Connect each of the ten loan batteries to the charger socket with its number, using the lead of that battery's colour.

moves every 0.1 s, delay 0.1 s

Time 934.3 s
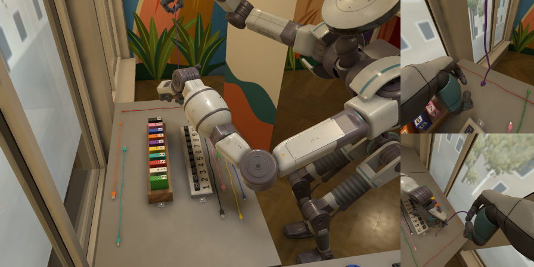C538 R472594570500600500422500437000t522547634i528567637m509555579e549617643 L470685545513592537591504458010t524463633i526420636m509446593e547672421

L501499511496501502500
L503499522494501504500
L506500528494501504500
L509501526496500503500e492493517
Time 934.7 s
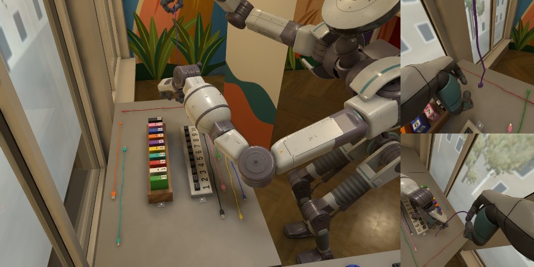C538 R472594570500600500422500437000t522547634i528567637m509555579e549617643 L470685550510594531590505457010t524463633i526420636m509446593e544670427

L509500520498500502500
L508501513
L504501506
L502501502
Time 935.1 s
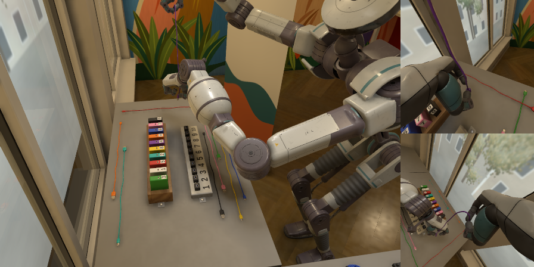C538 R472594570500600500422500437000t522547634i528567637m509555579e549618643 L473685558508595529590506457010t524463633i526420636m509446593e542669431

hold
hold
Lt500498500i500501500
L501500501t500494500i501505500
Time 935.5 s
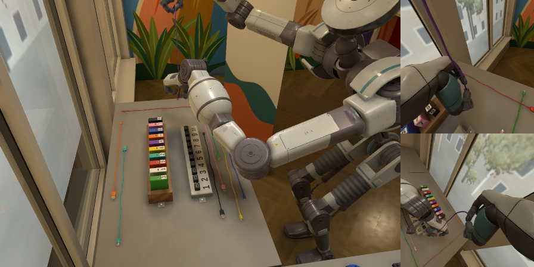C538 R472594570500600500422500437000t522547634i528567637m509555579e549618643 L474685558508595529590506457010t524463633i526420636m509446593e542669431

Li501506500
Li501506500
Lt500498500i500506500
Li500506500
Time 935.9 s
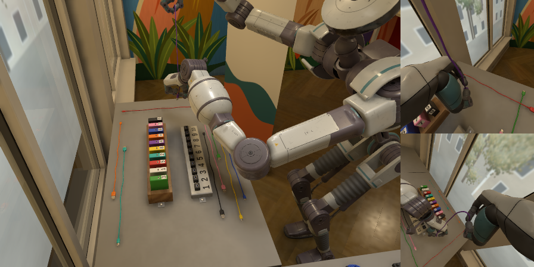C538 R472594570500600500422500437000t522547634i528567637m509555579e549618643 L474685558508595529590506457001t524458633i527426636m509446593e542669431

Lt500498500i501506500
Lt500497500i501506500
Lt500501500i500501500
Lt501492496i501508495m500500498
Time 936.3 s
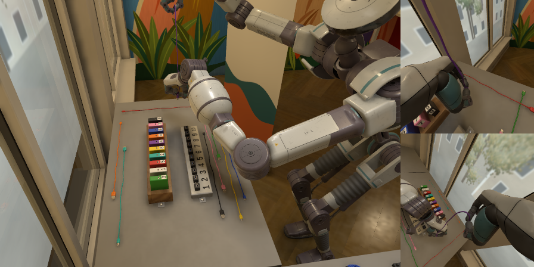C538 R472594570500600500422500437000t522547634i528567637m509555579e549618643 L474685558508595529590506457000t524456634i527432637m509446593e542669431

Lt502483490i503516488m500501496
Lt504477486i505521484
Lt503478487m500500496
Lt503477487i504522484m500500496
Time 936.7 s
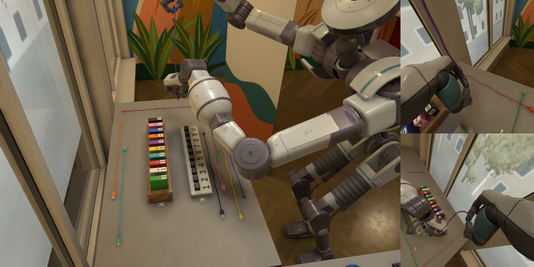C538 R472594570500600500422500437000t522547634i528567637m509555579e549618643 L474685558508595529590506457000t524455632i528433635m509446589e542669431

Lm500500496
Lm500500496
Lm500500496
hold
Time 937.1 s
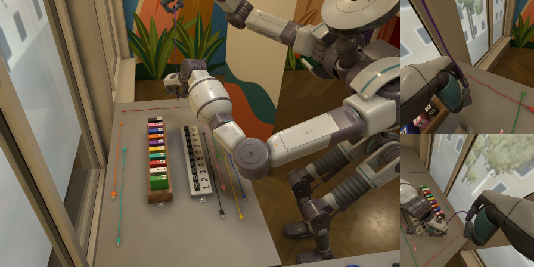C538 R472594570500600500422500437000t522547634i528567637m509555579e549618643 L474685558508595529590506457000t524454633i528432636m509446584e542669431

Lm500500496
hold
hold
Lm500498498
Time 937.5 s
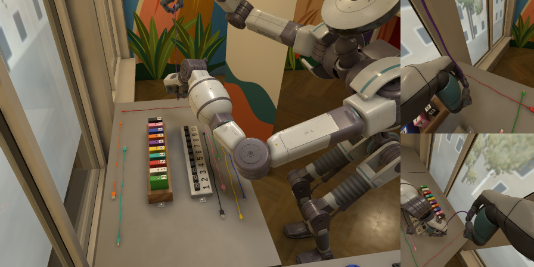C538 R472594570500600500422500437000t522547634i528567637m509555579e549618643 L474685558508595529590506457000t524454633i528432636m509446580e542669431

hold
hold
R497506492498503499500 L502485491500497500500
R495513482496507499500e499505499 L504471481500493500500
R494519474495510499500e499508500 L506462470501490500500
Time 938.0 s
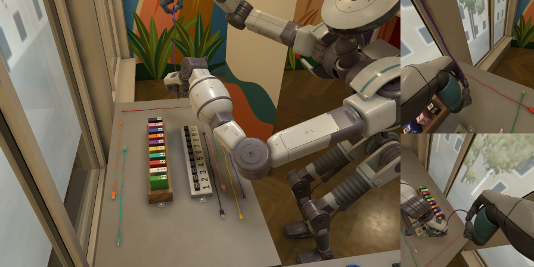C538 R470597566501600497419499441000t522547634i528567637m509555579e548619643 L475680555507595529592506461000t524454633i528432636m509444578e543666429

R495522471494511499500 L508463462501488500500
R494528471493511499500 L511474454501488499500e507494465
R492525471493511500500 L509476450501489500500e513491460
R493529472493511499500 L511489446501489500500e517498458
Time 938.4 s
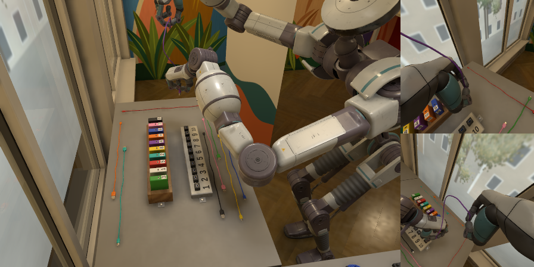C538 R468607554501599488411495456000t522547634i528567637m509555579e548623642 L478667536501595532597507478000t524454633i528432636m509444578e546663414

R494531472494511499500 L512496444501490499500e520503457
R494531474494510499500 L512500443500490499500e523505457
R494531474494509499500 L511500444500490499500e525503458
R495533476494509499500 L511501444500490499500e526502460
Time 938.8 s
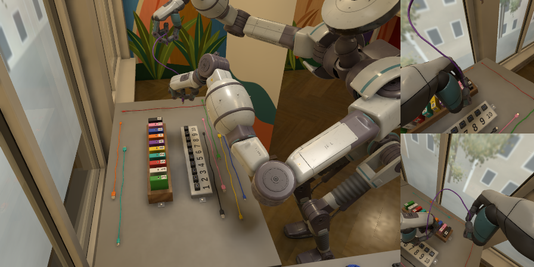C538 R465620542500598479405494470000t522547634i528567637m509555579e546630641 L483665513496594534599507493000t524454633i528432636m509444578e555665396

R495534477495509499500 L511501444501491499500e529502459
R496535478495509499500 L512502444501491499500e531502460
R495535478495508499500 L512504444500490499500e533501461
R496536480495508500500 L511513447500489499500e535504464
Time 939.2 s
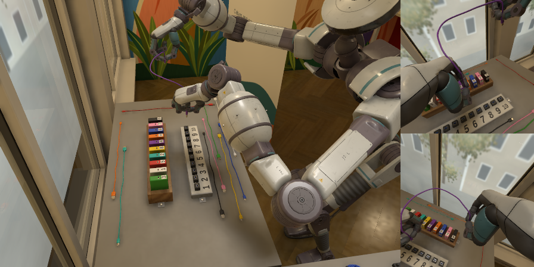C538 R463635532499596472402494483000t522547634i528567637m509555579e545637639 L488666489491594534600506507000t524454633i528432636m509444578e569666379

R496536481495508500500 L510521451501489500500e538508467
R496537482496507499500 L509533458501490500500e538514473
R496536482496507499500 L507541465500491499500e536516478
R496533484497506500500 L505547474500492499500e531518485
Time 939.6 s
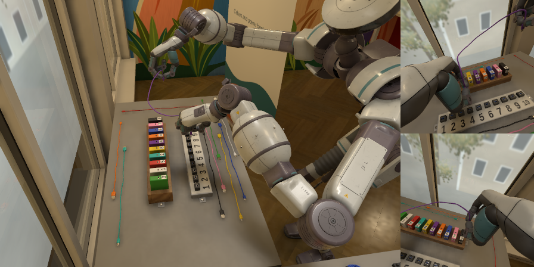C538 R462650524496594466400494495000t522547634i528567637m509555579e544645636 L492679471486593534597506522000t524454633i528432636m509444578e585671367

R497529487497505500500 L504547481500493500500e526518490
R498523490498504499500 L503539488500494500500e520516494
R498517492498503500500 L502528491500496500500e514511497
R499509496 L501515495500498500500e508505498
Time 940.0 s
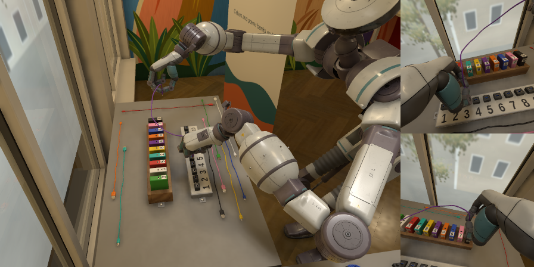C538 R460660519494593463400494501000t522547634i528567637m509555579e543650634 L493695465484593533595506530000t524454633i528432636m509444578e594677364

hold
hold
hold
hold
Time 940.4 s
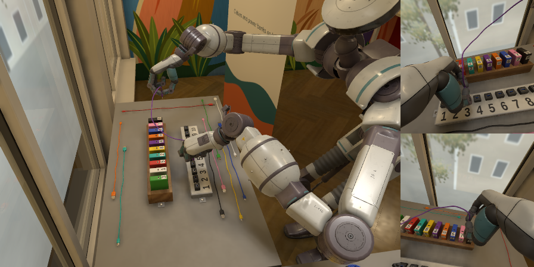C538 R461661519494593463400494501000t522547634i528567637m509555579e543651634 L493697464484593533595506531000t524454633i528432636m509444578e595678364

hold
R500499500
hold
hold
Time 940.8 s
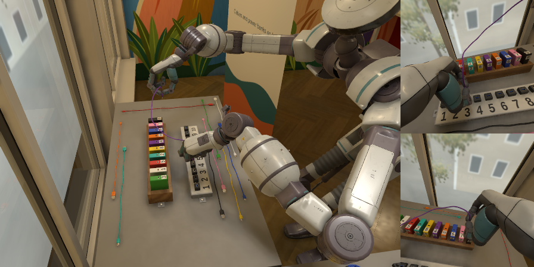C538 R461661519494593463400494501000t522547634i528567637m509555579e543650634 L493697464484593533595506531000t524454633i528432636m509444578e595678364

hold
L500501502
L500503507500499500500
L499505512
R500500500 L499507514
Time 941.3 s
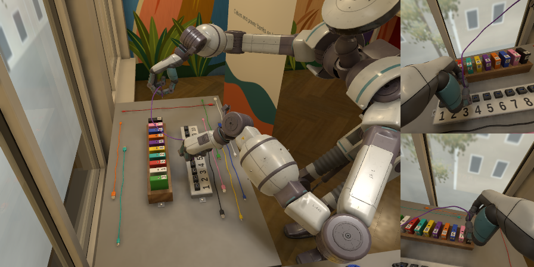C538 R461661519494593463400494501000t522547634i528567637m509555579e543650634 L493698467483593533595506532000t524454633i528432636m509444578e593679366

L499507512
L499507509
L499507505
L500508502
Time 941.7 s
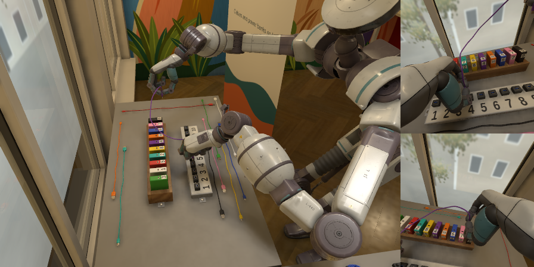C538 R461661519494593463400494501000t522547634i528567637m509555579e543650634 L492701471483593533595506532000t524454633i528432636m509444578e591682369

L500508501
L500508500
L500508500
L500508500
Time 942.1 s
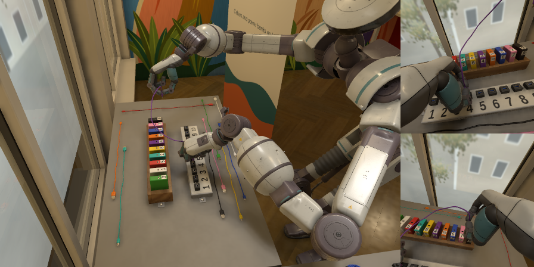C538 R461661519494593463400494501000t522547634i528567637m509555579e543650634 L492704471483593533595506532000t524454633i528432636m509444578e592684369

L500507500
L500505500
L500503500
L500503500
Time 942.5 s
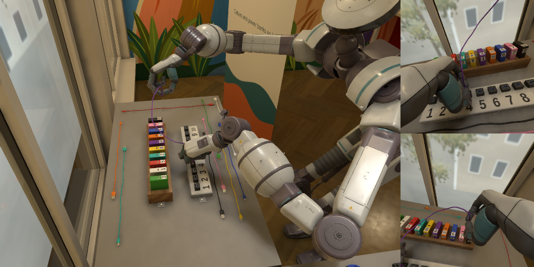C538 R461661519494593463400494501000t522547634i528567637m509555579e543650634 L493706471483593533595506532000t524454633i528432636m509444578e593685370

hold
hold
L500504500
L500506500t504475486i505524483
L500507500
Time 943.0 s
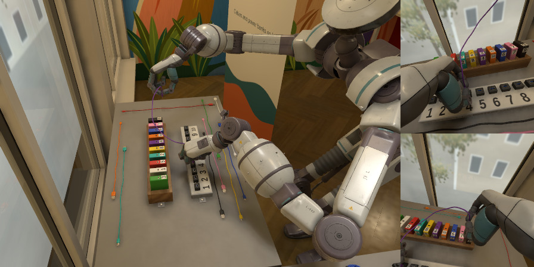C538 R461661519494593463400494501000t522547634i528567637m509555579e543650634 L493707471483593533595506532000t524454633i528432636m509444578e593685370

L500508500
L500509500
L499510500t504475485i505525482
L499509500
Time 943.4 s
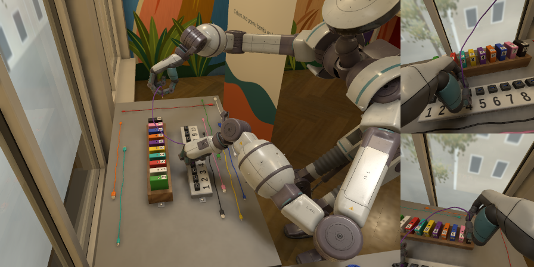C538 R461661519494593463400494501000t522547634i528567637m509555579e543650634 L493708471483593533595506532000t524454633i528432636m509444578e594686370

hold
hold
L500503500t502483491i503517489
L500500500t501496498i501505498
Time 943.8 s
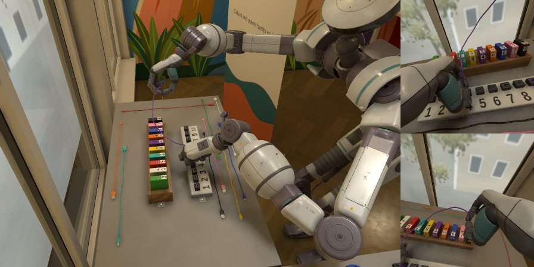C538 R461661519494593463400494501000t522547634i528567637m509555579e543650634 L493708471483593533595506532000t524454633i528432636m509444578e594686370

L500499500t500501500i500499500
hold
Lt500501500
L500498499t500501500i500499500
L500488495t500504500i500496500
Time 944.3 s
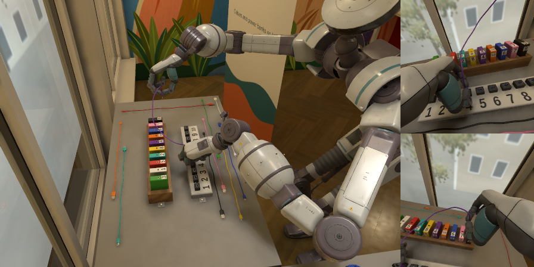C538 R461661519494593463400494501000t522547634i528567637m509555579e543650634 L493708471483593533595506532000t524456633i528431636m509444578e594686370

L500474491t500508500i499491499m500501505
L499462488t500506500m500502509e495479490
R500500498 L497455486t500502500i499496499m500501510e492475490
R497503487 L494450486m500500509e490475492
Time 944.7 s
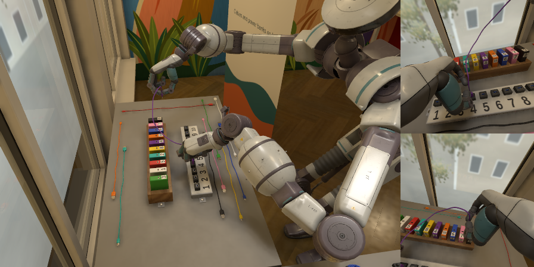C538 R461661519494593463400494501000t522547634i528567637m509555579e543650634 L492696467483593533595506532008t524462633i527423635m509446585e592678366

R494507475 L490450488e487476496
R492513464 L484451487m500500504e484476499
R491519460 L479454485e484477500
R492526461 L473459482e485479501
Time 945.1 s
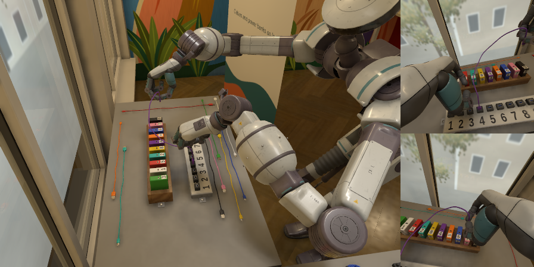C538 R458665507495593463400495501000t522547634i528567637m509555579e536654623 L487675461483593533595506532007t524461633i527423635m509446592e586668365

R494530466500501500500 L468464479e486481503
R497533473 L464472476e487484504
R499533480 L460476474e488486504
R500530488 L459480473e488488505
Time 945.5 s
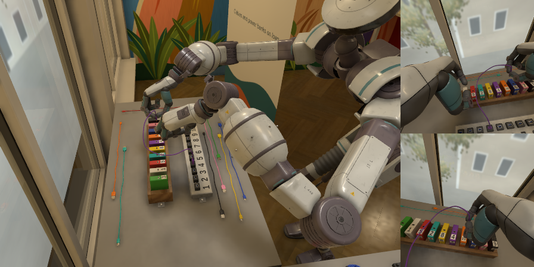C538 R456678494495593463400495502000t522547634i528567637m509555579e533660614 L473661452484593533595505532007t524461633i527423635m509446593e580661367

R500521493 L458482473e488489506
R501512497 L458484472e486488508
L458484472e485487509
L460485473e485487510
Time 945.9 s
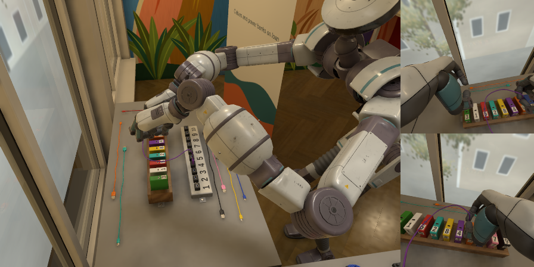C538 R456686491494593463400495502000t522547634i528567637m509555579e534663613 L455653440484593533595505531007t524461633i527423635m509446593e573655370

L463486475e485488511
L469488480e487489510
L476492484500499501500
L487495491
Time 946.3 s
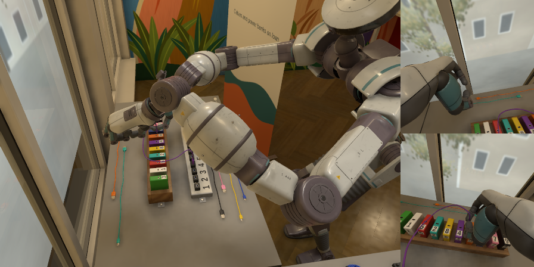C538 R456686491494593463400495502000t522547634i528567637m509555579e534663613 L441647430484593533595505532007t524461633i527423635m509446593e567650375

hold
L500500500
hold
R500500499
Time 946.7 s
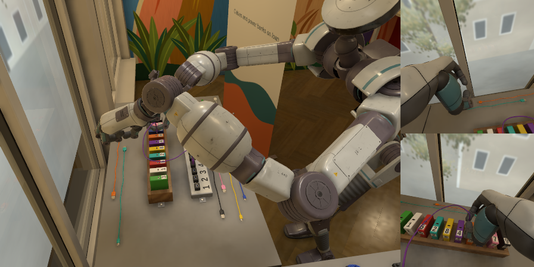C538 R456685491494593463400495502000t522547634i528567637m509555579e534663613 L439646429483593533595505532007t524461633i527423635m509446593e567649375

R499502496499499500500
R499505492
R499506490
R499507490
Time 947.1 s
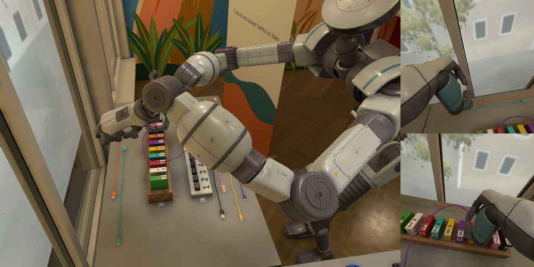C538 R456687489495592462400495501000t522547634i528567637m509555579e533664611 L439646429483593533595506532007t524461633i527423635m509446593e567650375

R499507493
R500508496
R500507498
R500508499
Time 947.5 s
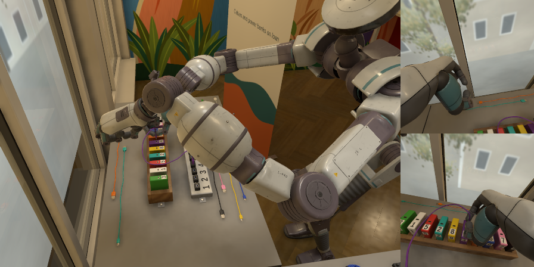C538 R456690486495592462400495501000t522547634i528567637m509555579e533666609 L439646429483593533595506532007t524461633i527423635m509446593e567650375

R500507499
R500507500
R500507500
R500507500
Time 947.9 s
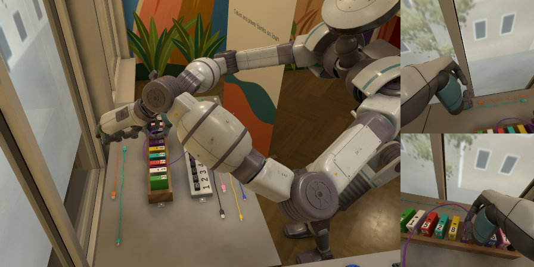C538 R456692486495592462400495501000t522547634i528567637m509555579e533668609 L439646429483593533595506532007t524461633i527423635m509446593e567650375

hold
hold
R499505500
hold
hold
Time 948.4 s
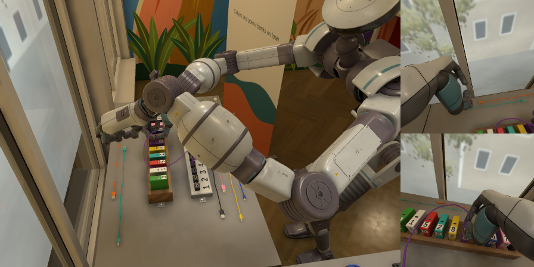C538 R456692486494592462400494501000t522547634i528567637m509555579e533668609 L439646429483593533595506532007t524461633i527423635m509446593e567650375

hold
R500507500
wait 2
R499508500
hold
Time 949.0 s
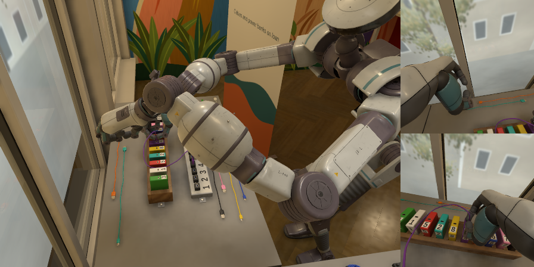C538 R456692486494592462400494501000t522547633i528567637m509555579e533668609 L439646429483593533595506532007t524461633i527423635m509446593e567650375

hold
hold
R499500500
R500498500
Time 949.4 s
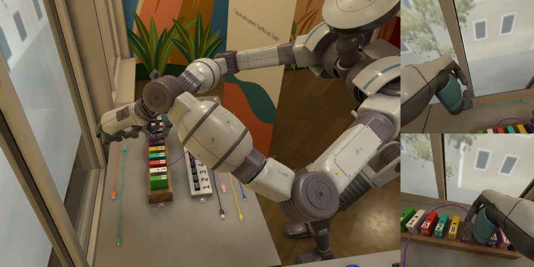C538 R456692486494592462400494501000t522547634i528567637m509555579e533668609 L439646429483593533595506532007t524461633i527423635m509446593e567650375

R500499499
R501499499
R501499499
hold
